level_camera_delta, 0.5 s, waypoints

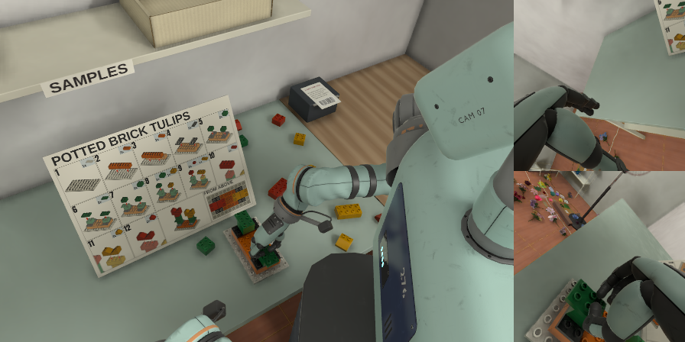R 54 812 467, 0 100 0, -87 0 -49, 2, tips 14 29 90, 15 50 90, 5 37 62. L -136 616 153, 0 100 0, 99 0 -16, 81, tips 13 10 103, 18 -89 104, 3 -90 105. Base. Camera 1630, 3 75 66, 100 -4 0

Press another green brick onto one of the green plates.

R499484501500500500512t500493502i499507502m500500499 L499500501500500500500 B500500500
